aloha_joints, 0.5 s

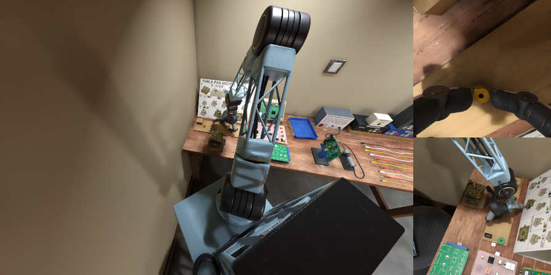R joints 44 38 13 118 -19 26 -28, 536 -315 25, 0 0 -100, 98 20 0, 19, tips 0 -22 158, 30 124 157, 0 20 161, -30 125 157. Torso joints 472. Base. Camera 5 167 835, 53 -29 -80, -49 -87 0
[0.774, 0.666, 0.232, 2.055, -0.331, 0.455, -0.494, 0.12, 0.000, -0.022, 0.158, 0.030, 0.124, 0.157, 0.000, 0.020, 0.161, -0.030, 0.125, 0.157, 0.472, 0.000, 0.000, 0.000]

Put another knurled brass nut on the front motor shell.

[0.774, 0.666, 0.232, 2.055, -0.331, 0.455, -0.494, 0.00, 0.000, -0.018, 0.158, 0.030, 0.123, 0.158, 0.000, 0.013, 0.159, -0.030, 0.124, 0.158, 0.472, 0.000, 0.000, 0.000]
